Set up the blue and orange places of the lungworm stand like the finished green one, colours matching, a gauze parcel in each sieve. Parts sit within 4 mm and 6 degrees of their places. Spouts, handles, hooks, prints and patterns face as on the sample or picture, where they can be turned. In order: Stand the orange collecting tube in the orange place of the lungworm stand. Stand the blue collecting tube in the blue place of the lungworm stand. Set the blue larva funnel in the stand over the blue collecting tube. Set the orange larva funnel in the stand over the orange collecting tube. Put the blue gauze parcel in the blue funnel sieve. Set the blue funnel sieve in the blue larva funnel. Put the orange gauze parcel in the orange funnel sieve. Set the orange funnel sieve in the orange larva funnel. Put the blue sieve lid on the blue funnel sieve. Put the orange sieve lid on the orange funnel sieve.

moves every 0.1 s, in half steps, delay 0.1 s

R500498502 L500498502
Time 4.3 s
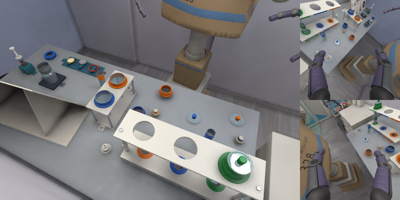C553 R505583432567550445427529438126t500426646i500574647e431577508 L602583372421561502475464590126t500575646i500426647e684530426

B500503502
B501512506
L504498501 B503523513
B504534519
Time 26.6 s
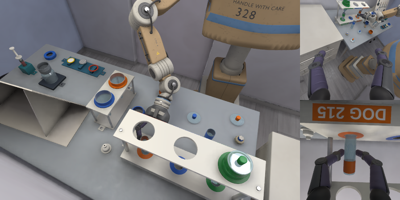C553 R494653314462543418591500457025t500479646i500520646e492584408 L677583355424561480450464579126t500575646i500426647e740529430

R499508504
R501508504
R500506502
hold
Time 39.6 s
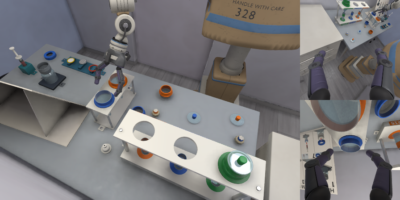C553 R456629363464580451581500441087t500448646i500551647e472567450 L677583355424561480450464579126t500575646i500426647e740529430

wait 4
R502496502
hold
R502496502
hold
hold
R495506493t500507500i500496500
R488516483
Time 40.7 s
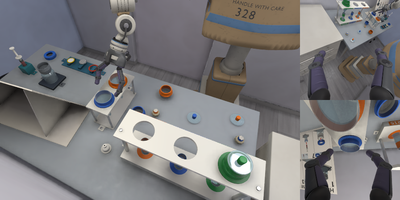C553 R456629362464579451581500441087t500448646i500551647e472567449 L677583355424561480450464579126t500575646i500426647e740529430

R483524482i500495500
R486526484t500501500i500495500
R490520489i500495500
R497514496t500501500i500495500
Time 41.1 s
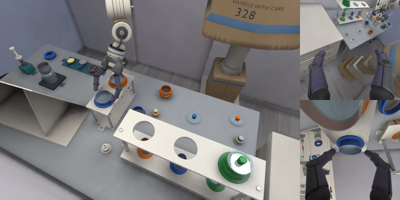C553 R453634358464580451581500441075t500454646i500546647e473569446 L677583355424561480450464579126t500575646i500426647e740529430

Rt500502500i500495500
Rt500503500i500495500
R500498502t500504500i500495500
Rt500505500i500495500
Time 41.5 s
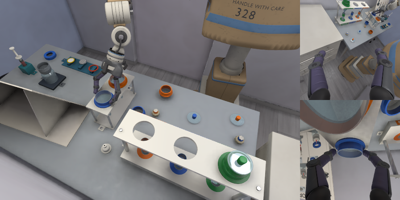C553 R453636358464579451581500441068t500456646i500540647e473569445 L677583355424561480450464579126t500575646i500426647e740529430

Rt500505500i500495500
Rt500501500i500495500
Rt500504499i500494499
Rt500509499i500487498
R500494502t500514498i500481496
R500480502t500513498
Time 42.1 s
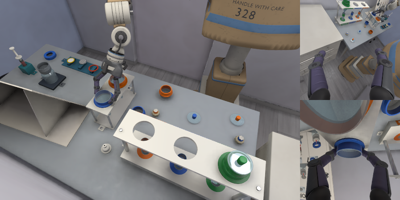C553 R452636357464579451581500441059t500460646i500536647e473570445 L677583355424561480450464579126t500575646i500426647e740529430

R502462502t500514498i500480496
R503440504
R502420502
R504406499
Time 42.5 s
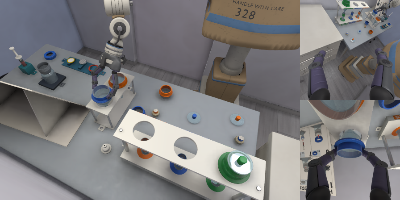C553 R452627358464579451581500441058t500461646i500536647e473567446 L677583355424561480450464579126t500575646i500426647e740529430

R510394497500496500500
R527398488500492500500e509454479
R543400476500490500500e516438468
R556412466500488502500e523430461
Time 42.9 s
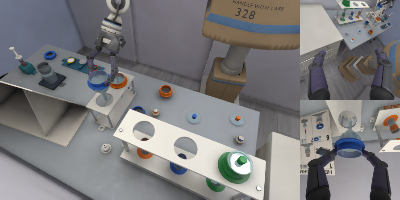C553 R456605355466579449583499444058t500461646i500536647e474560443 L677583355424561480450464579126t500575646i500426647e740529430

R565426459500486502500e529430460
R572436452500486500500e535432457
R575444446500486500500e542432454
R577454443500484500500e548434455
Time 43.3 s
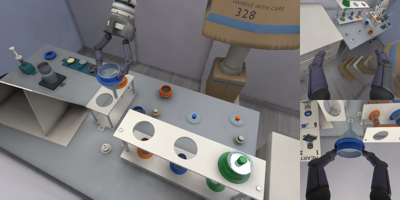C553 R471590345471579446588500453058t500461646i500536647e480545435 L677583355424561480450464579126t500575646i500426647e740529430

R579460441500484500500e552446453
R581464439500484500500e551462447
R580472437500482500500e551476443
R580478435498482498500
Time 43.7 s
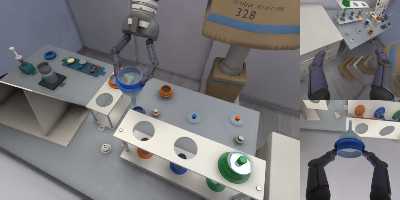C553 R489582331478579443593501464058t500461646i500536647e491533424 L677583355424561479450464579126t500575646i500426647e740529430

R580484435498484498500
R578490435500484500500
R578500435500484500500
R574512436498486500500
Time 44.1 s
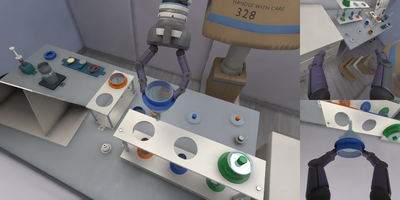C553 R507580316485580441597500476058t500461646i500536647e504530411 L677583355424561480450464579126t500575646i500426647e740529430

R568526438498486500500
R558544450500488500500
R542560464500490500500
R522570481498492498500
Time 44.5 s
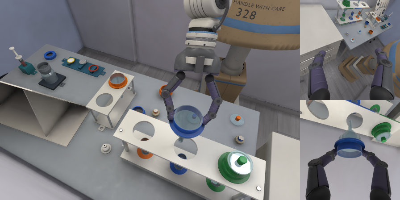C553 R520586303490580440599500485058t500461646i500536647e517535399 L678583355424561480450464579126t500575646i500426647e740529430

R507574495498494498500
R500566502
R499552504498498500500
R499532504
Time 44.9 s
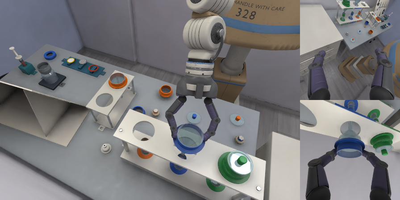C553 R524603300494579440599500489058t500461646i500536647e514543395 L677583355424561480450464579126t500575646i500426647e740529431

R499518504
R499508504
hold
hold
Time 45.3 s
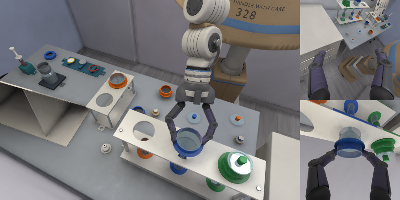C553 R524608300494579439599500490058t500461646i500536647e512546395 L678583355424561480450464579126t500575646i500426647e740529431

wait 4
R497498504
hold
hold
hold
R501504504
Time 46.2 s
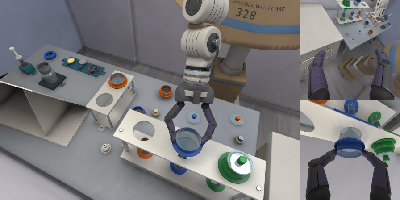C553 R523608300494579439599500490058t500461646i500536647e512546395 L678583355424561480450464579126t500575646i500426647e740529431

R503514506
R501522506
R499526504
R499528504
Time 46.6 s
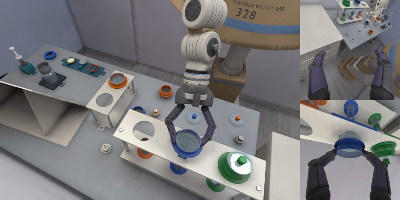C553 R524612301494579439599500490058t500461646i500536647e512548395 L678583355424561480450464579126t500575646i500426647e740529431

R499524504
R499520504
R498512502
hold
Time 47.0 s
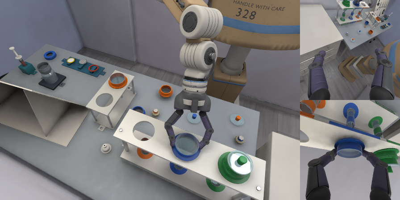C553 R524617300494579439599500490058t500461646i500536647e511551394 L678583355424561480450464579126t500575646i500426647e740529431

R499500504
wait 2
Rt500510499i500485497
Rt500503500i500495500
Rt500499500i500501500
Rt500497500i500503500
Rt500495500i500505500
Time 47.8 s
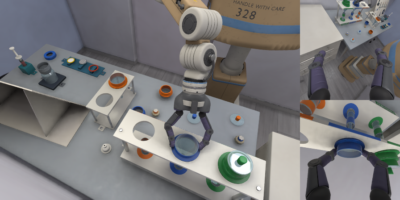C553 R524618300494579439599500490061t500459646i500537647e511552394 L678583355424561480450464579126t500575646i500426647e740529431

Rt500486500i500516500
Rt500490500i500513500
hold
hold
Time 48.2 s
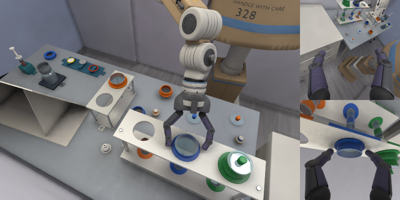C553 R524618300494579439599500490086t500448646i500550647e511552394 L678583355424561480450464579126t500575646i500426647e740529431

hold
R499494504
R499480508
R498464514
R494452527500504500500e494466515
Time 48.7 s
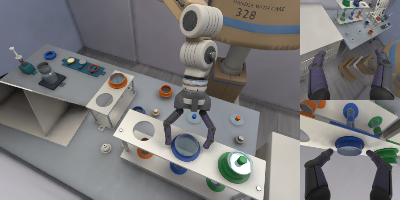C553 R524615301494579439599500490087t500448646i500551647e510551395 L678583355424561480450464579126t500575646i500426647e740529431

R487450540500506500500
R474456562498508500500
R461468582498508500500
R454482591500506500500
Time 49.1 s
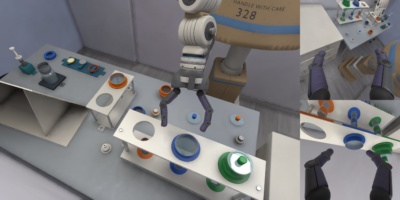C553 R520605312490578438599500485087t500448646i500551647e504544401 L678583355423561480450464579126t500575646i500426647e740529431

R450492595502506500500
R450500593502506500500
R450508593502506500500e445504574
R448514594502506500500e450508577
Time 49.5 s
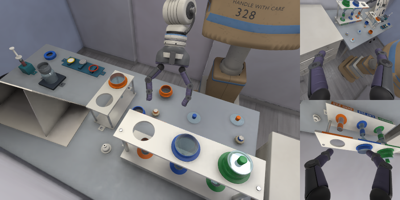C553 R509604332487578439598500480087t500448646i500551647e490543417 L677583355423561480450464579126t500575646i500426647e740529430

R448516594502506500500
R446518592504506499500
R444520592504508497500
R445522590502508500500
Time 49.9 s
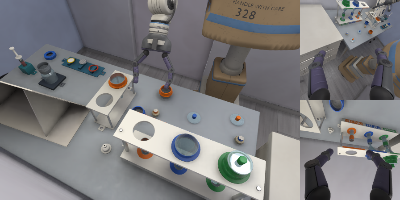C553 R498608352485579440597500476087t500448646i500551647e479547435 L677583355423561480450464579126t500575646i500426647e740529430

R445522590502510500500
R445524586504510499500
R442526582504512499500
R440530581502514500500
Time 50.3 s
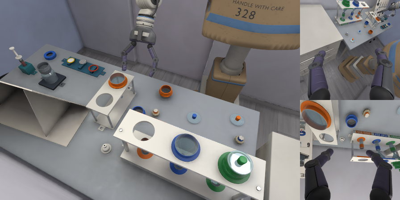C553 R485614371481580442595500469087t500448646i500551647e473557455 L677583355424561480450464579126t500575646i500426647e740529430

R440532579502514500500
R444534566502516500500
R450534549500516500500
R459534526500512502500
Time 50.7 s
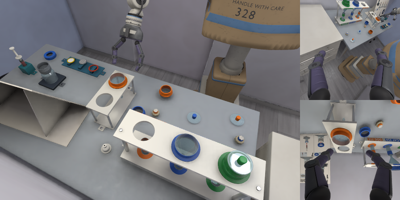C553 R472622386476580445591499458087t500448646i500551647e474570472 L677583355424561480450464579126t500575646i500426647e740529430

R469532510502510502500
R482524498500508500500
R491514495
R498504498
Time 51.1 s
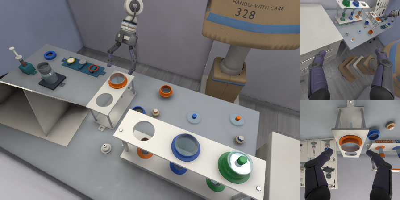C553 R466628388472580447588500453087t500448646i500551647e475573476 L677583355424561480450464579126t500575646i500426647e740529430

hold
hold
hold
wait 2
R502498500
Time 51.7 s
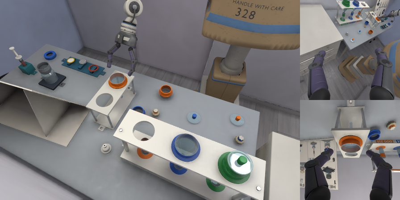C553 R466629388472580447588500452087t500448646i500551647e475573476 L677583355424561480450464579126t500575646i500426647e740529430

R504498499
hold
R502496502
R502496502
hold
R500498500t500506500i500496500
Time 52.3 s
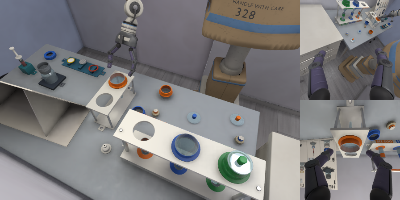C553 R466629387472580447588500452087t500448646i500551647e475573476 L677583355424561480450464579126t500575646i500426647e740529430

R495508493
R492518483i500496500
R489522479i500495500
R489524481
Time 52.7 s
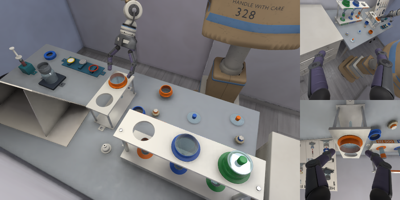C553 R465630386472580447588500452079t500453646i500548647e474572474 L677583355424561480450464579126t500575646i500426647e740529430

R492520489t500501500i500495500
R497512496t500502500i500495500
R500506502t500503500i500495500
R502500502t500503500i500495500
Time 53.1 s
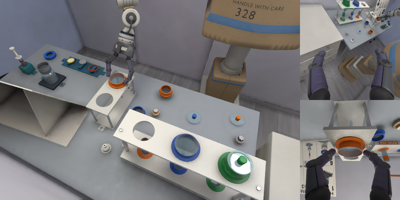C553 R463636382472580447588500452073t500454646i500543647e473571471 L677583355424561480450464579126t500575646i500426647e740529430

Rt500504500i500495500
Rt500505500i500495500
Rt500505500i500495500
Rt500502500i500497500
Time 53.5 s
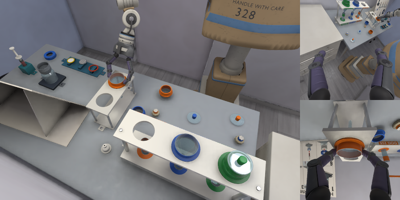C553 R463636382472580447588500452064t500458646i500538647e473571471 L677583355424561480450464579126t500575646i500426647e740529430

Rt500506499i500490498
Rt500511498i500483496
R500494502t500513498i500481496
R500482502t500514498i500480496
R502464502
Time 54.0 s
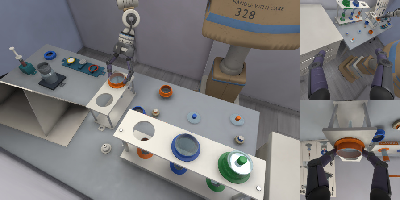C553 R463636382472580447588500453059t500460646i500536646e473571471 L677583355424561480450464579126t500575646i500426647e740529430

R503444504
R502424502
R500408500502496502500
R499398496502490502500
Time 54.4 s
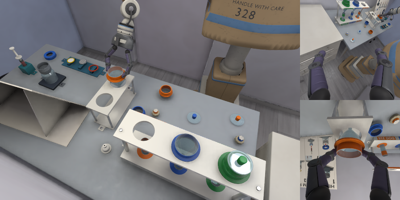C553 R463625382472580447588499453059t500460646i500535646e473570471 L677583355424561480450464579126t500575646i500426647e740529430

R506404483500484500500
R512412466500480500500
R521422443500478500500e500446452
R529434428500478500500e504438443
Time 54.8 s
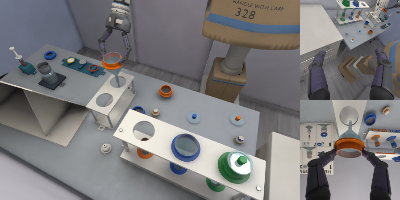C553 R464604378478580444593500463059t500460646i500535646e473563465 L677583355424561480450464579126t500575646i500426647e740529430

R534442419500482500500e511436432
R539452414498484500500e517438431
R541458414498486502500e523444430
R541460412498488502500e530450423
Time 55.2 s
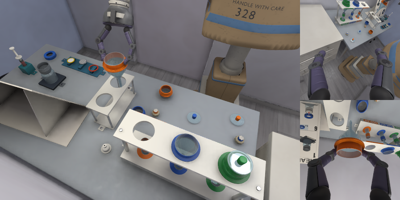C553 R470593362486580442597500475059t500460646i500535646e475549451 L677583355424561480450464579126t500575646i500426647e740529430

R543468412498490500500e534460419
R544470409498490500500e539466418
R546476407498490500500e547472415
R544484409498492500500e553480414
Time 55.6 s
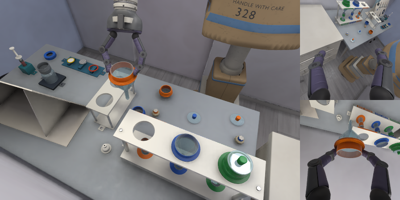C553 R481585339491580441599500485059t500460646i500535646e483539433 L677583355424561479450464579126t500575646i500426647e740529430

R539496418500492500500e552490422
R537510428500494500500
R529530444498494500500
R519550461498494500500
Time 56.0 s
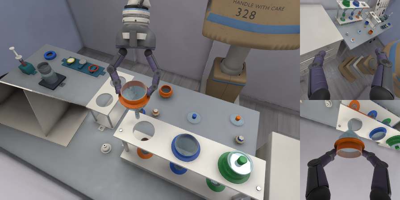C553 R490585320495581441600500491059t500460646i500535646e494536415 L677583355424561479450464579126t500575646i500426647e740529430

R508564481498496500500
R503572494498496500500
R500562502
R499548504
